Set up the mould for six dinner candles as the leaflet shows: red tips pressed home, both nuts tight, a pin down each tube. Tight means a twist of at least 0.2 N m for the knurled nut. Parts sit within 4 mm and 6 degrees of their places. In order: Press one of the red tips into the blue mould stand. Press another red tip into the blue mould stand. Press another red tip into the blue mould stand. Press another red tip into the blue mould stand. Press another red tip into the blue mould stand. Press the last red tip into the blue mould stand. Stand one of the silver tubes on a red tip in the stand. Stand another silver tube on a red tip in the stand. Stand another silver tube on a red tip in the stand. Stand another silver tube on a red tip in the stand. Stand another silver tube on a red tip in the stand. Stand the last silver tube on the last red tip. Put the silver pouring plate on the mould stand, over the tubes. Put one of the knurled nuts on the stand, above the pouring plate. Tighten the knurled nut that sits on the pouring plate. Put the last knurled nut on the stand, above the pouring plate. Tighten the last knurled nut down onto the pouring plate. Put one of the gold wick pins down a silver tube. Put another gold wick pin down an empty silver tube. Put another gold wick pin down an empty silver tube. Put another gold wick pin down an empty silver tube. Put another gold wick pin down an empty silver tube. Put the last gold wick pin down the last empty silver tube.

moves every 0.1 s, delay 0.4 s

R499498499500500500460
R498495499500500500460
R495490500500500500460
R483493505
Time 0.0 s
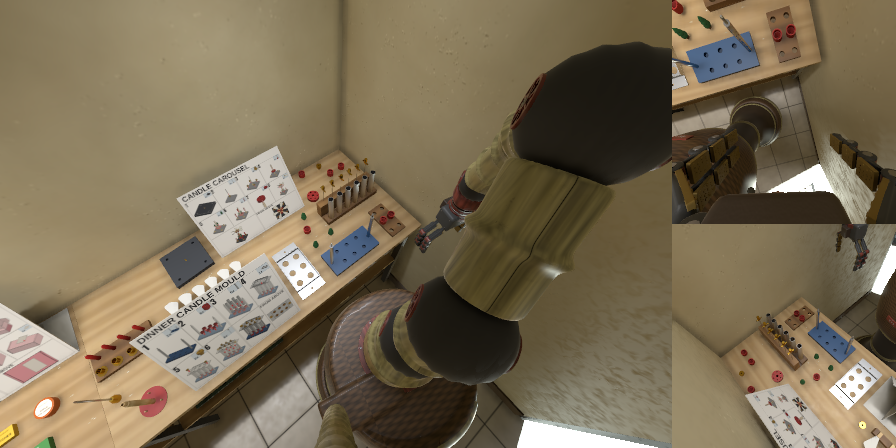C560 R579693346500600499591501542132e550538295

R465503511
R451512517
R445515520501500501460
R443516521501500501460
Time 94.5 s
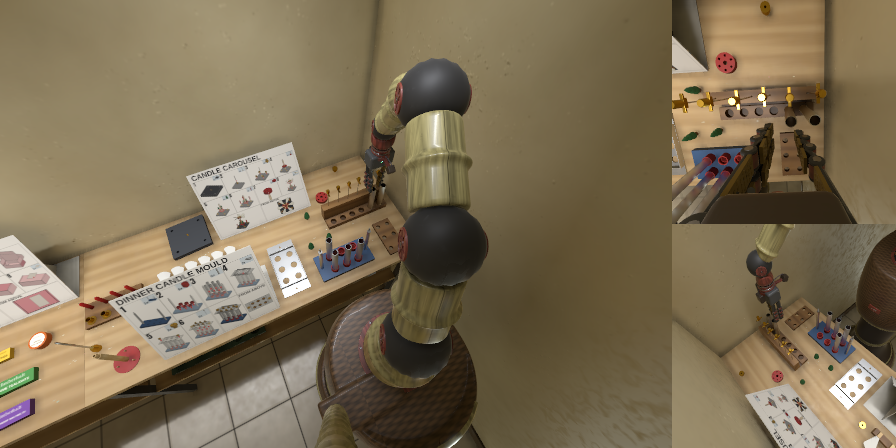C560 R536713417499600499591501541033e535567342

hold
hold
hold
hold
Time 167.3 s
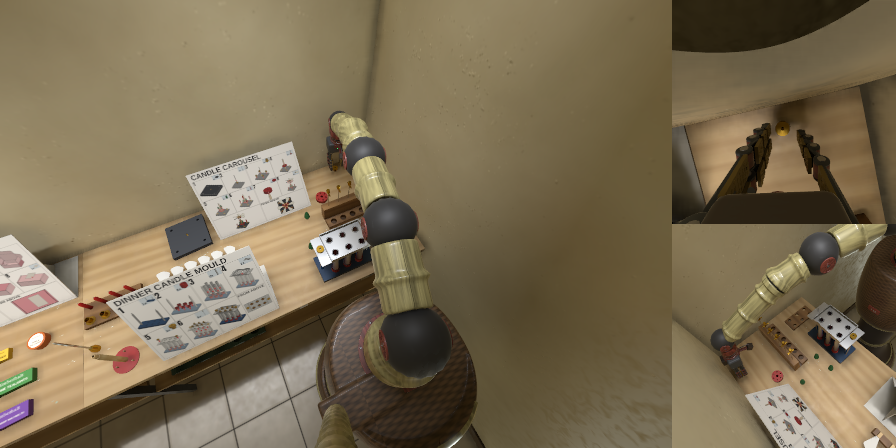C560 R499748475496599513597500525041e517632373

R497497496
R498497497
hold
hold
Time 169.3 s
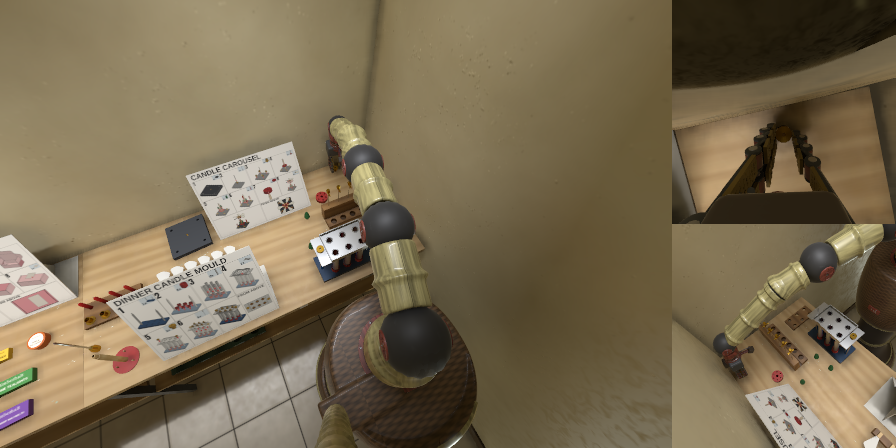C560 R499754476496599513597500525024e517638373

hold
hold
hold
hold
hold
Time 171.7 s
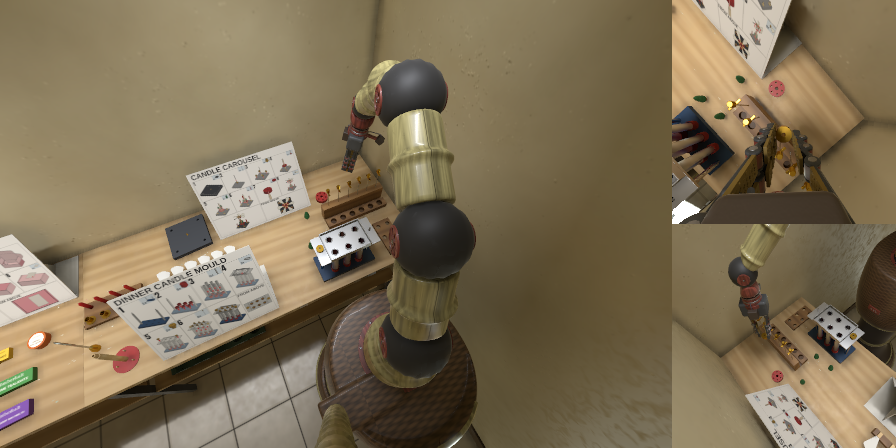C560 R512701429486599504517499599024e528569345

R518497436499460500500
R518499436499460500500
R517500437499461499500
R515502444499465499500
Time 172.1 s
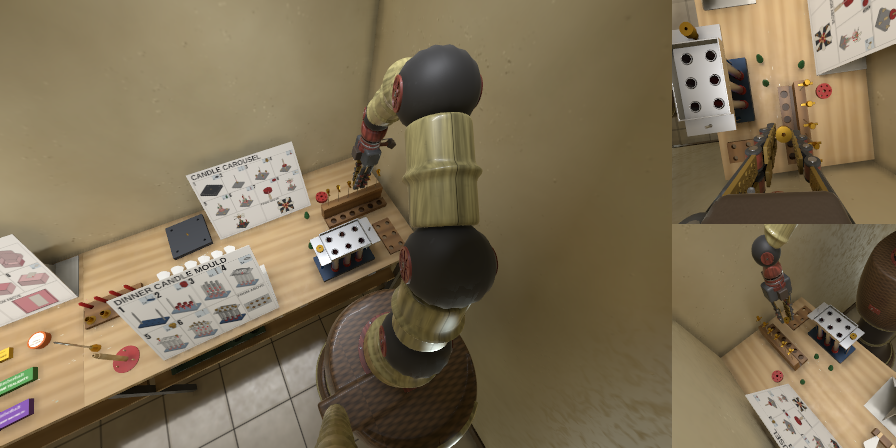C560 R520696401487599495453499588024e532555328

R513503455499471499500
R508509473498483499500
R503514490
R500514498499499500500
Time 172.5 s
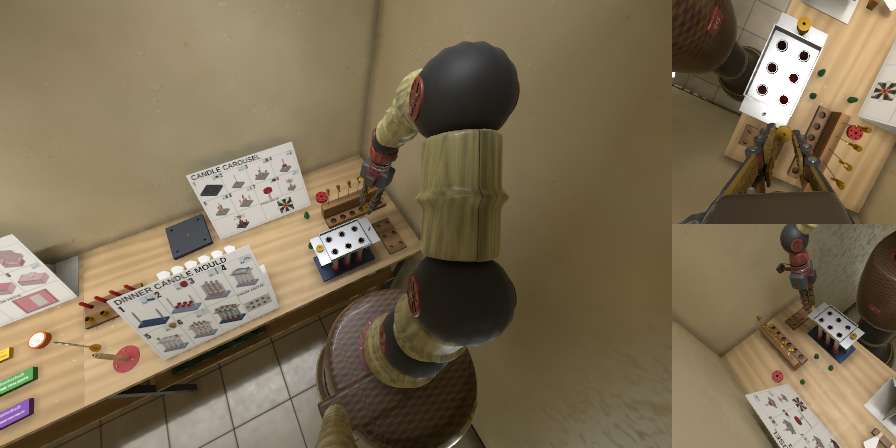C560 R526696378491599490417499556024e533549318

R500510499
R501504498
hold
hold
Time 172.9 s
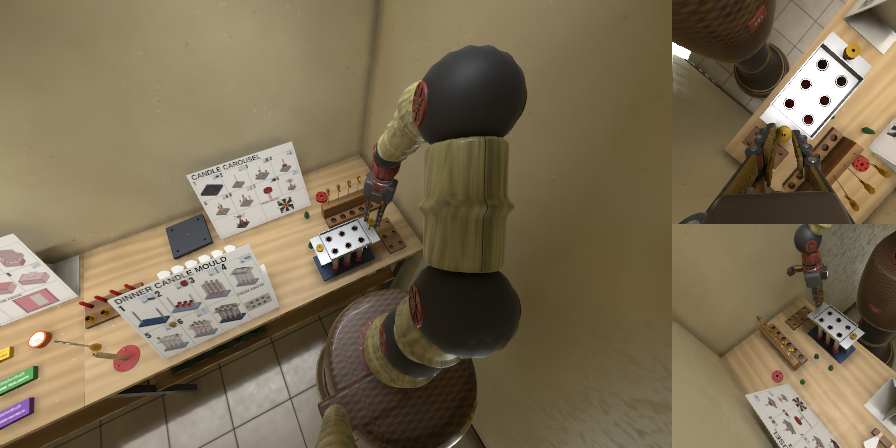C560 R529701369494599486407500538024e533549316

hold
hold
hold
R500499500
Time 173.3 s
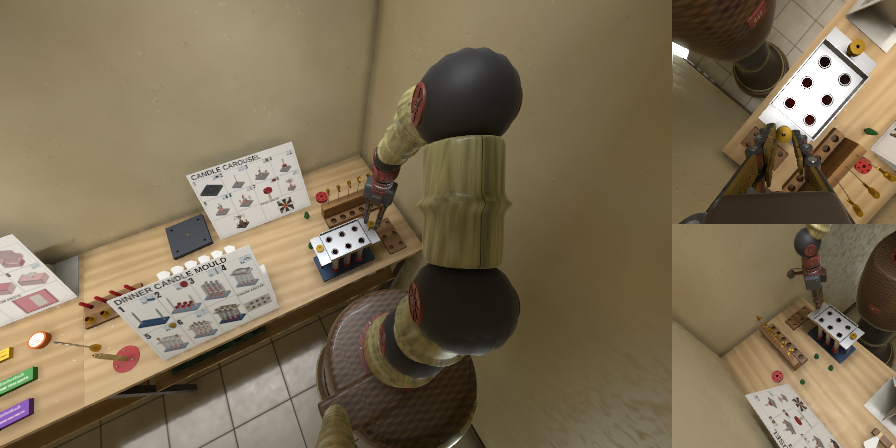C560 R529703369494599487407500538024e534550316

R500500500
R500499500
hold
hold
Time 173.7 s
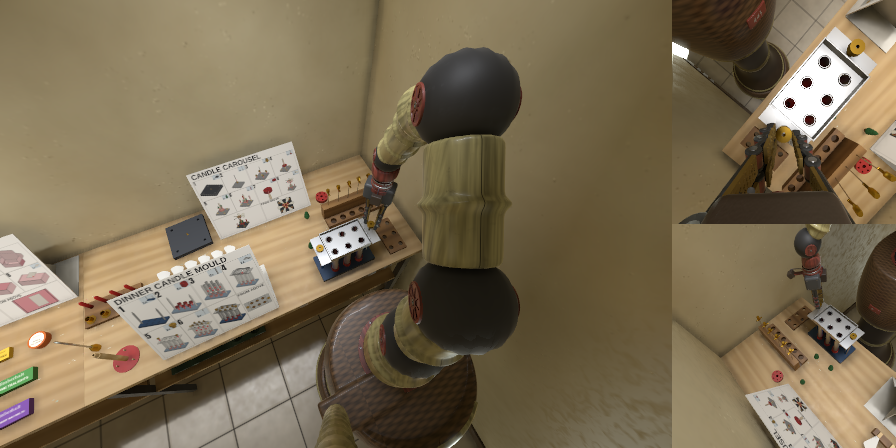C560 R529703369494599487407500538024e534550316

hold
R500499499
R500502499
R499504498
R499504498
R500504499
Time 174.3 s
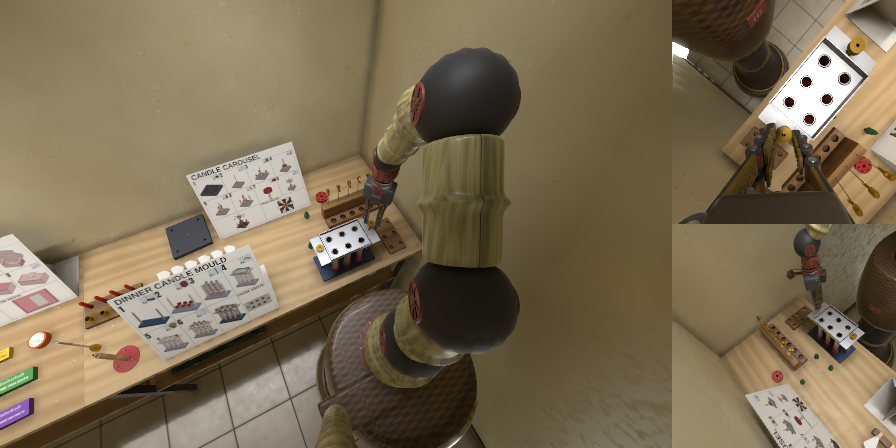C560 R529703370494599487407500538024e534550317

R500504499
R500505499
R500504499
R500504499
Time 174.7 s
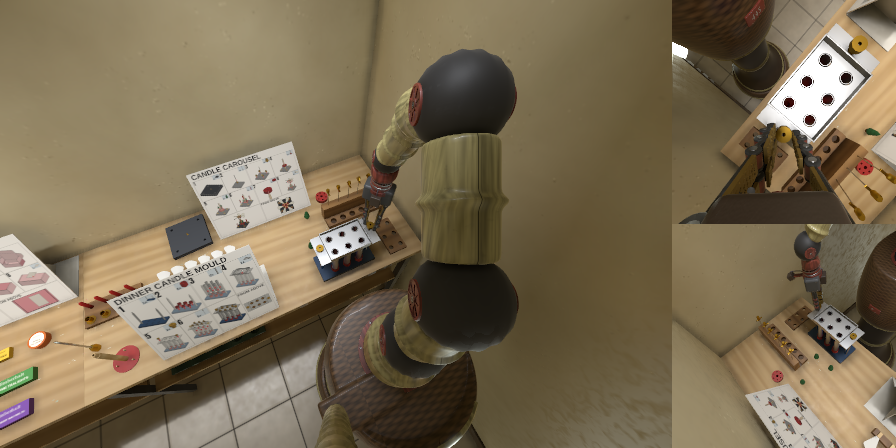C560 R529705370494599487407500538024e533551318

R500502499
R500498499
hold
hold
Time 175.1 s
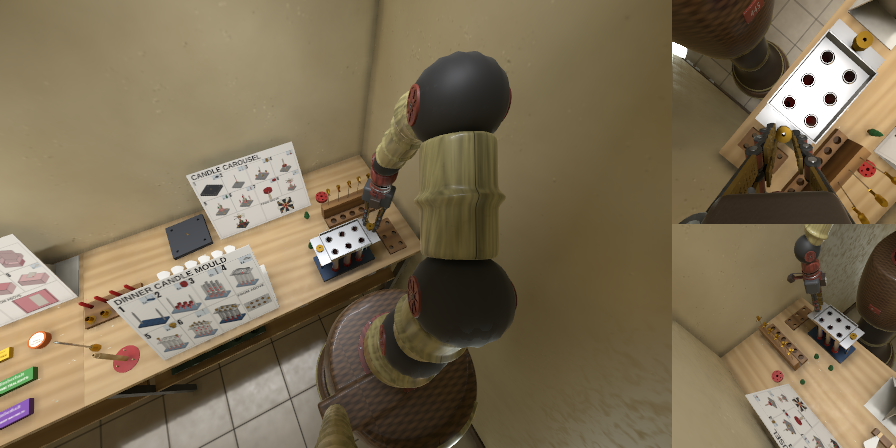C560 R529708370494599487407500538024e533553320

hold
hold
hold
R500498499500500500514
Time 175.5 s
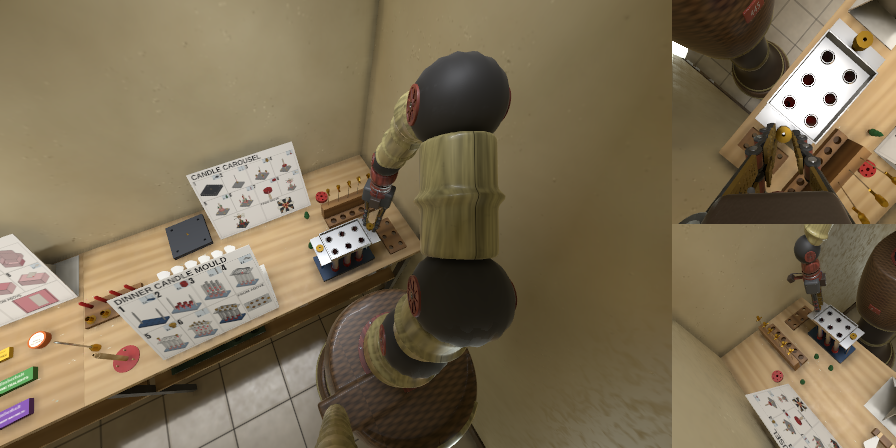C560 R529708370494599487407500538024e533553320

R500498499500500500510
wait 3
R500499498
R500499498501500500500
R499499497506500497500
R499499496513499494487
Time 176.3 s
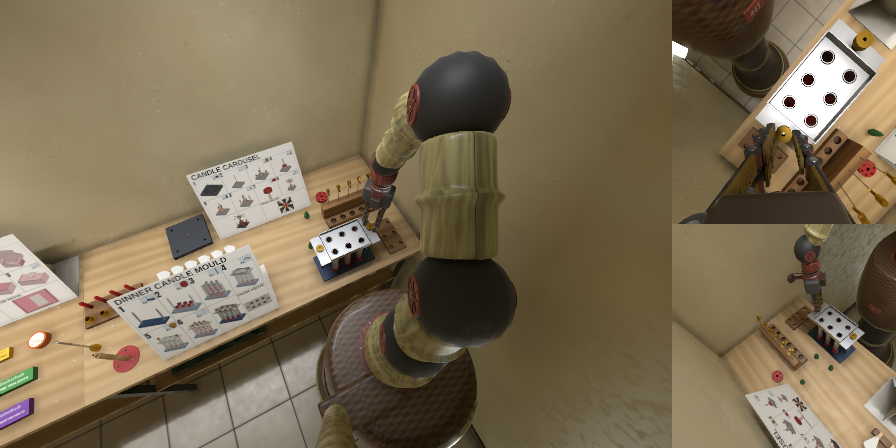C560 R529707370494599487407500538032e533552320

R498499495512488496500
R498498497506476498500
R499498499501479499500
R500498500499490500493
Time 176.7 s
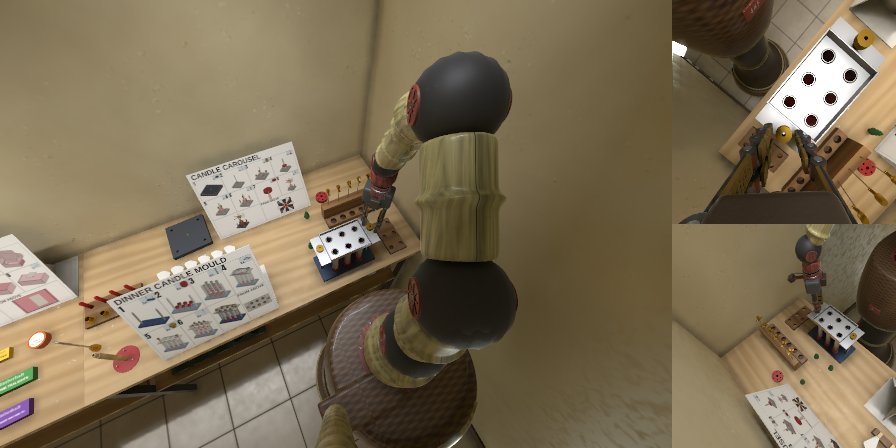C560 R529708369496599490407500538034e533552317

hold
hold
R501498501501525500500
R501498501501550501500
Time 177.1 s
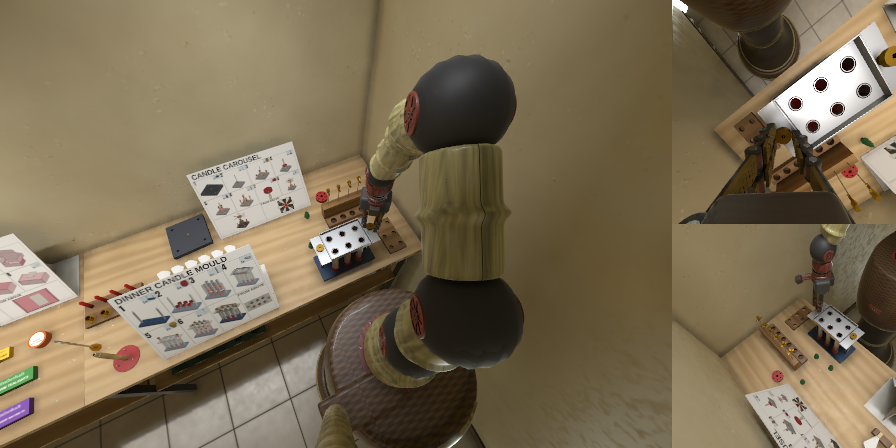C560 R528708369501600501401501515025e531550314

R502499500501561501500
R502499500501561500500
R502499499501562500500
R502499499501562501500
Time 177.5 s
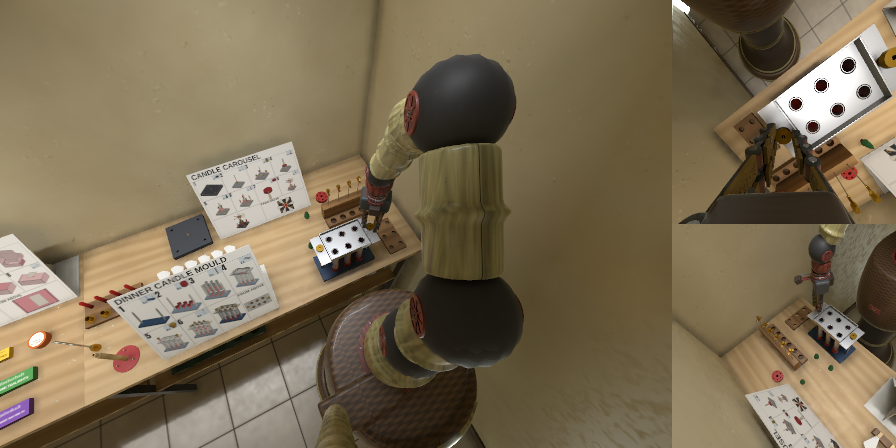C560 R528708369500600500403500526024e531550313

R502499498500562501500
R502498498500562501500
R502498497500562501500
R501498497500562501500
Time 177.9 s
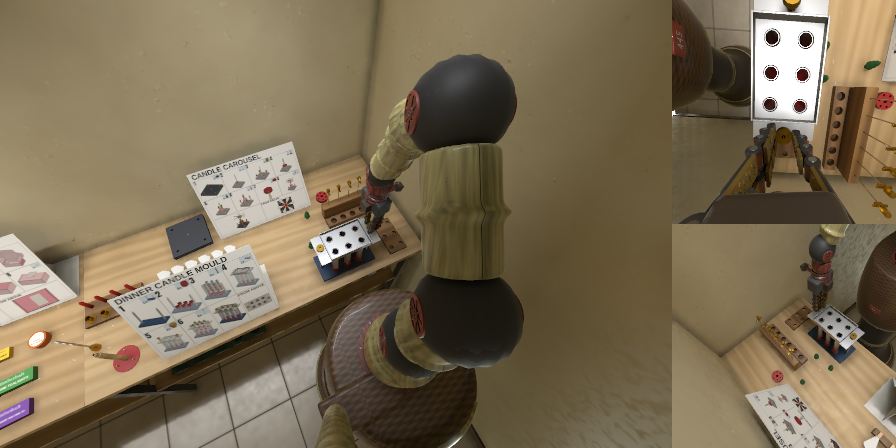C560 R529708369501600500459500591024e532550313

R501498497500562500500
R500499497500562501500
R500499497500562501500
R499499497500561501500
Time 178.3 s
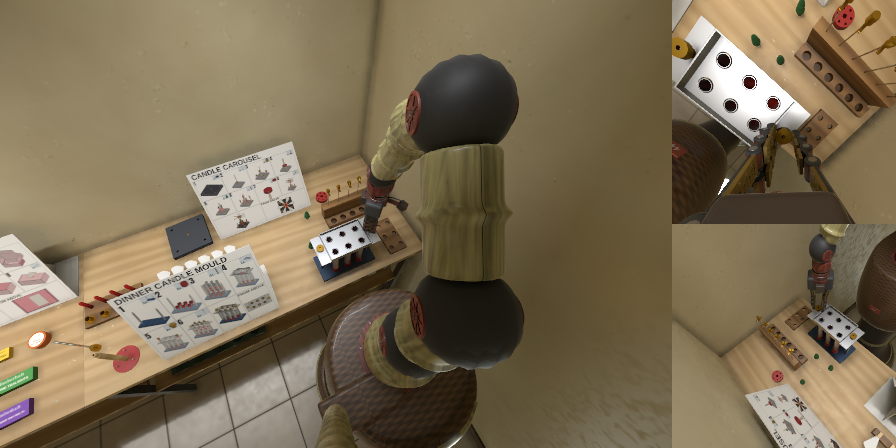C560 R529708368500600501555499583024e532549312

R499499497499561501500
R498498497500561502500
R498498498500562502500
R498499498500562502500
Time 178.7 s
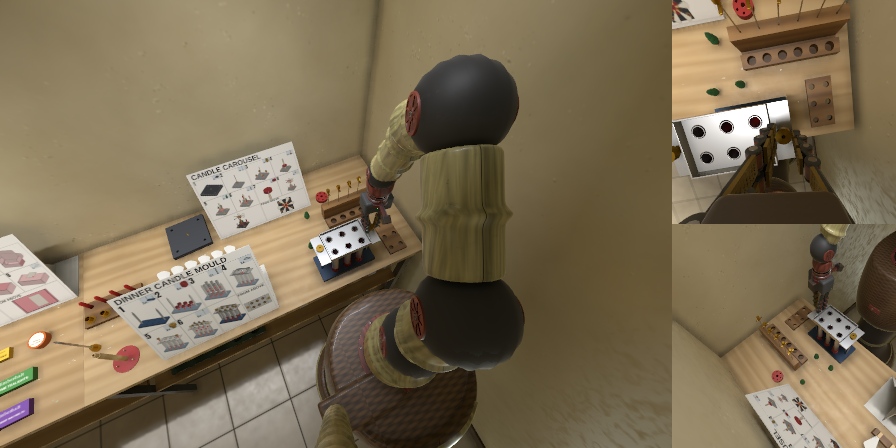C560 R529708368501600501600499508024e531550312

R497499498500561502500
R497499499501561501500
R497499500501561501500
R498499500501562501500
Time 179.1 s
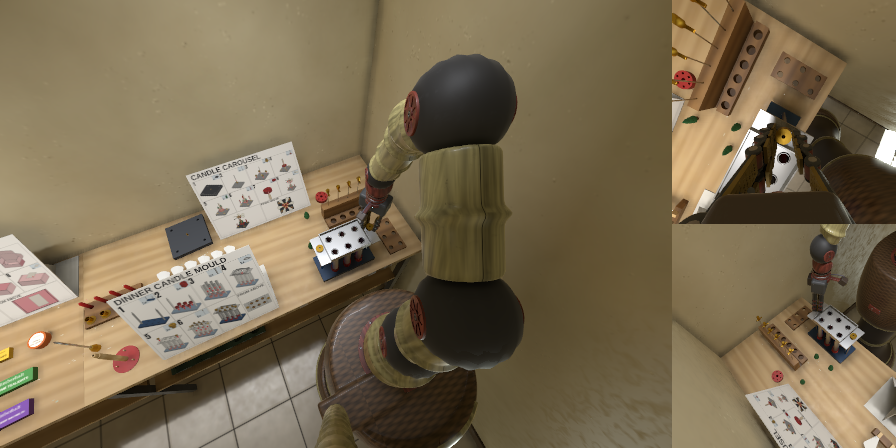C560 R528708368501600500576499435024e531550312

R498499501501562501500
R498499501501561501515
R499499501501561501510
R499499501502558501500
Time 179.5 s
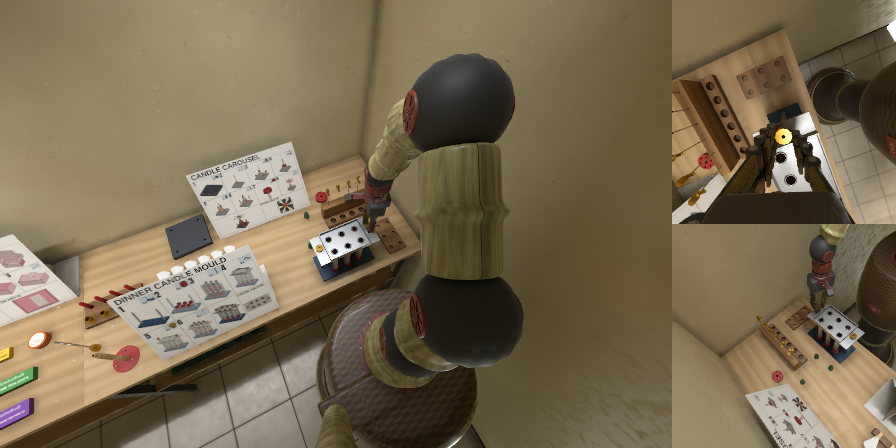C560 R528708368501600500486500401024e530550314

R499499501501537501500
hold
R501498499501502500500
R501498498501500500500
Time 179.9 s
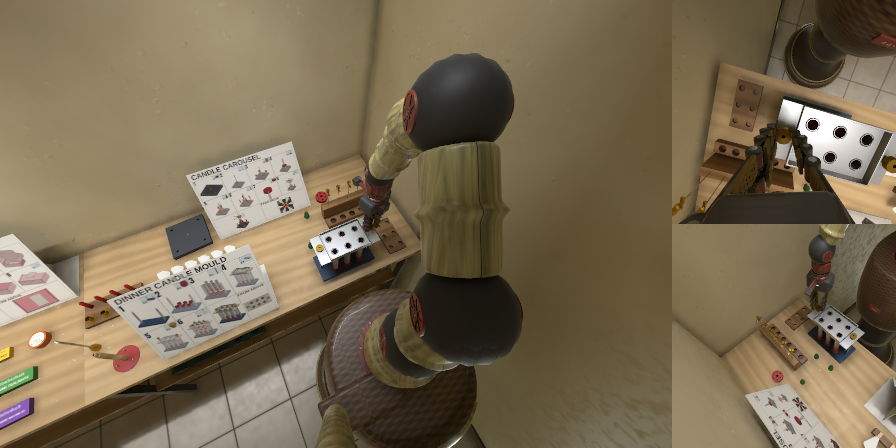C560 R528708369501600499420500440024e531550314

hold
hold
hold
R500499499500475500500
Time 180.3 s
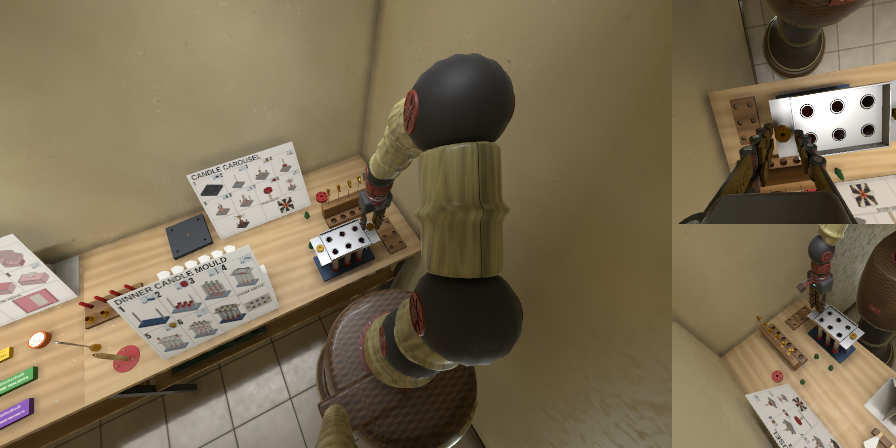C560 R528708369500600501405501469034e531550313

R500498499500450499500
R500498498500440499500
R500498498500439499500
R500499498499439500500
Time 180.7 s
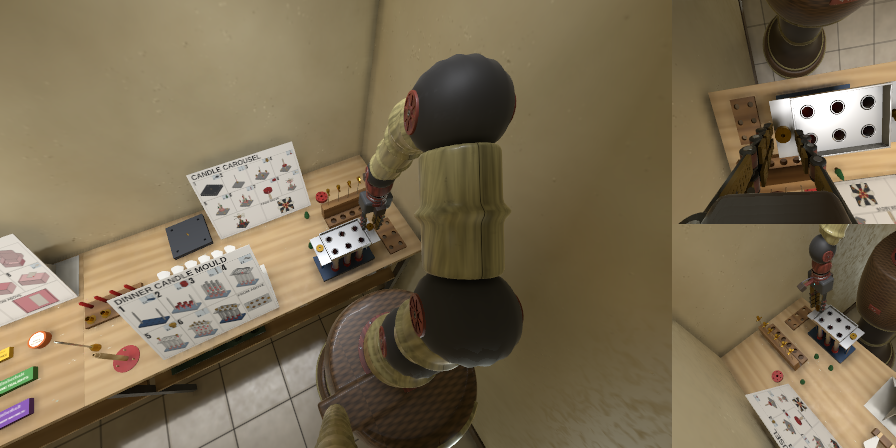C560 R528708369500600501405500469034e531550313

R500499498499439500500
R501499498500439500500
R501499497500439499500
R501498497500439499500
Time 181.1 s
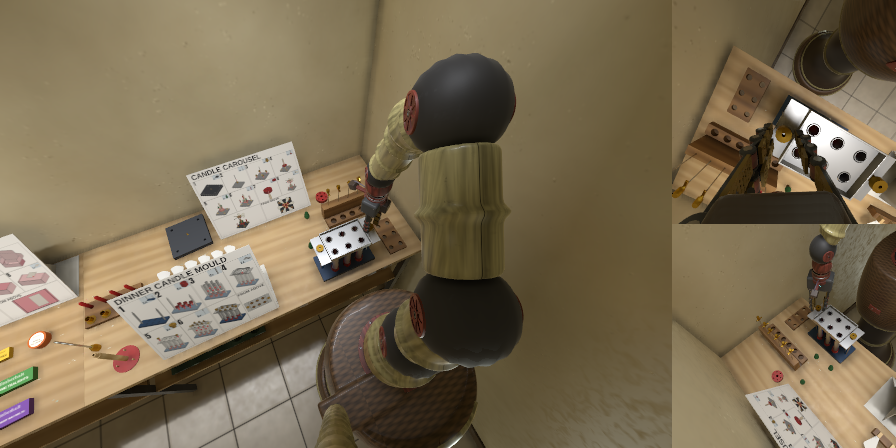C560 R528708369501600501456501410034e531550313

R501498498500439500500
R502499499500439500500
R502499499500438499500
R502499499500438499500
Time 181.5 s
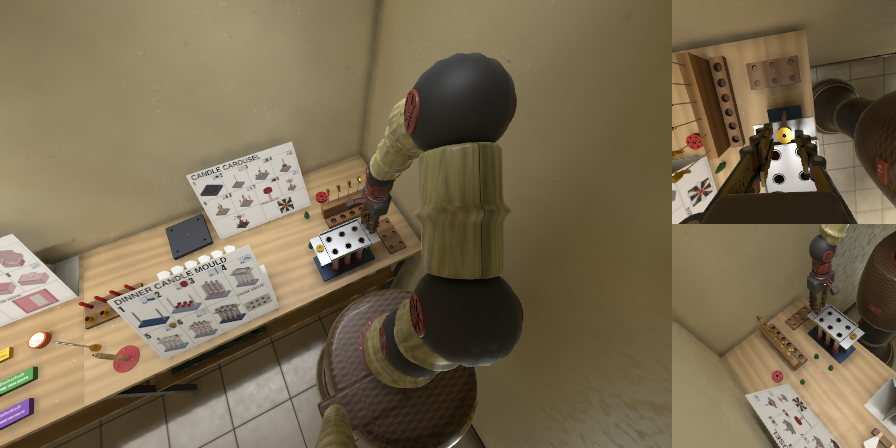C560 R528708368500600500543500409034e531550313

R501498499500439500500
R501499499500439500500
R501499499500439499500
R501499500500439499500
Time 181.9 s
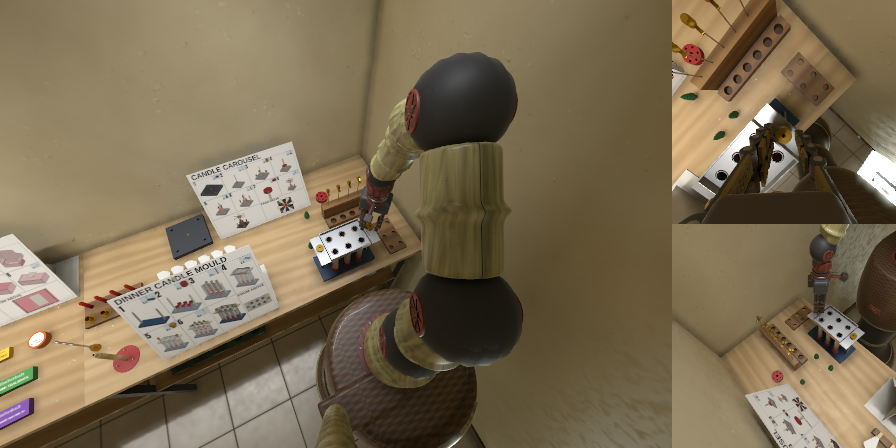C560 R528708368500600500599500488034e531549313

R501498500500439499500
R501498500500439499500
R500499500500439500500
R500499500500439500500
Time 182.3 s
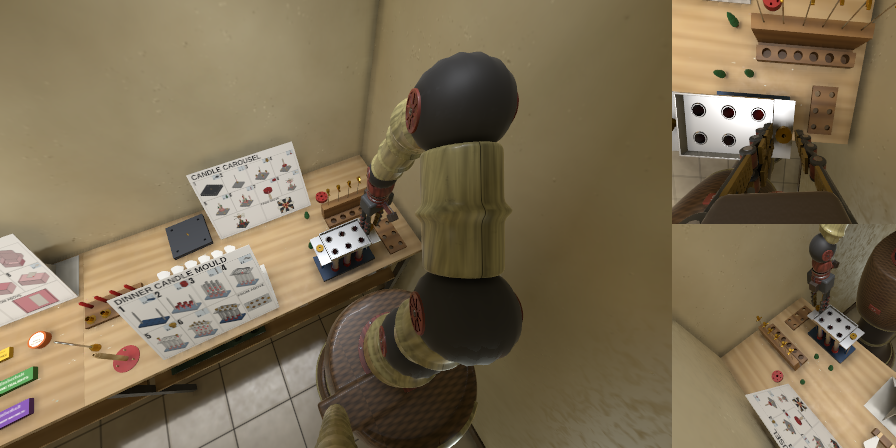C560 R529708368500600500571500570034e532549314

R500498500500439500500
R499498500501439499500
R499498500501439499487
R499498500500439499500e499503500
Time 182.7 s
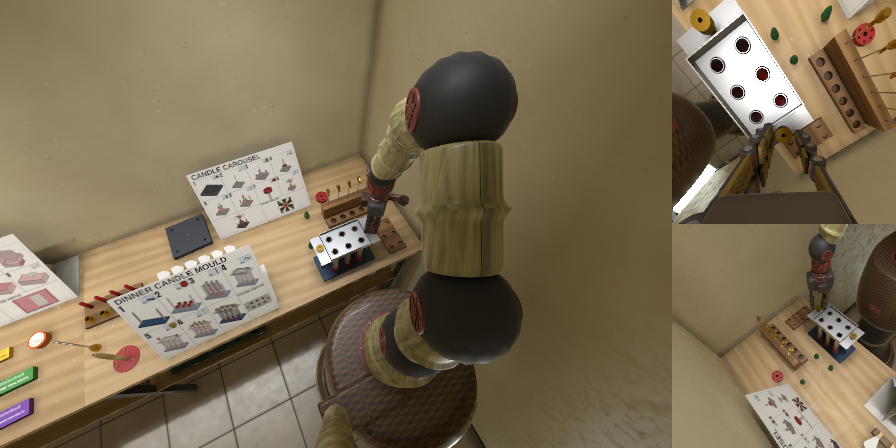C560 R529708369500600500490500599034e532550314

R499498499500443500500
R499499499500464500500
R500498499500486500500
R500498500500498500492
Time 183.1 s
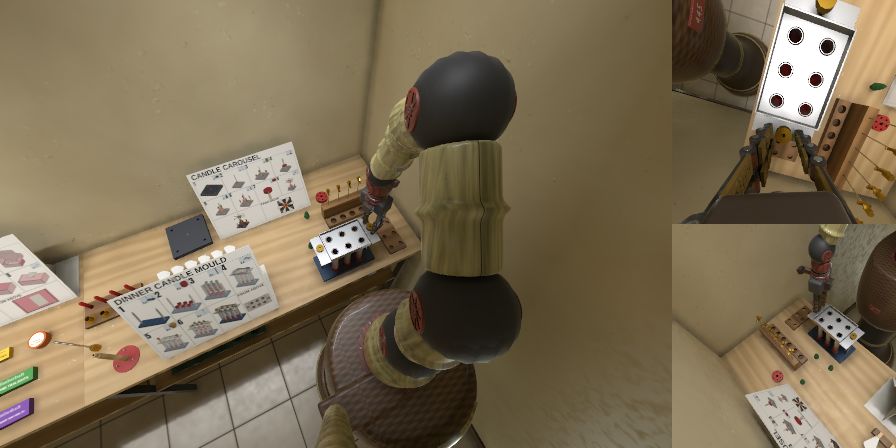C560 R529708369501600500416500554034e531550314

hold
hold
R500498500500500500504
hold
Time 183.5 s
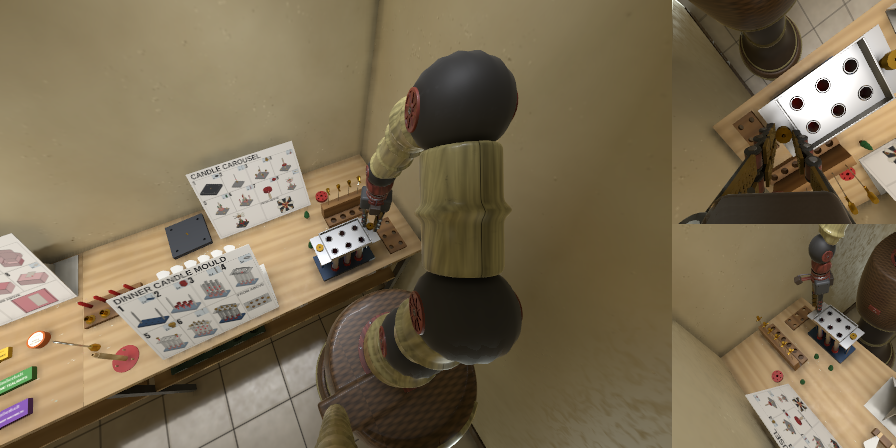C560 R528707369500600500401500513025e531549314

hold
R501498500501525500500
R501498500501550500500
R501498500501561501500
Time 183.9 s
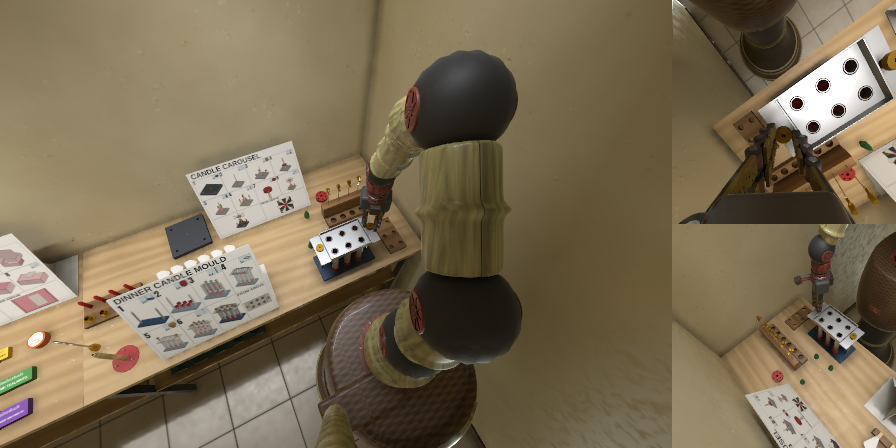C560 R528707369500600500401500513025e531549314

R501498499500562501500
R502498499500562501500
R501498499500562500500
R501498498501561500500
